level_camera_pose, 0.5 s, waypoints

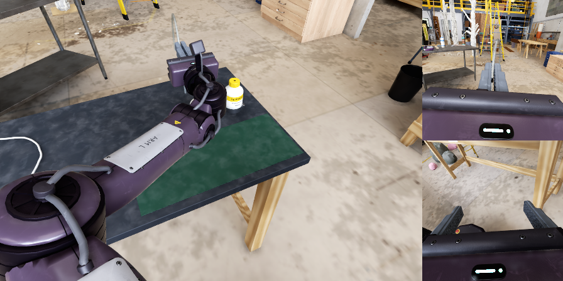R 489 572 134, -87 43 24, 35 20 91, 110. L -81 290 596, -36 -11 92, 93 3 37, 4. Camera 593, -1 73 68, 100 1 0
R622643284413543524535520591110 L480572399464489592593503537004

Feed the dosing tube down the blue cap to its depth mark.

R622643283 L486575409453485587588501547000
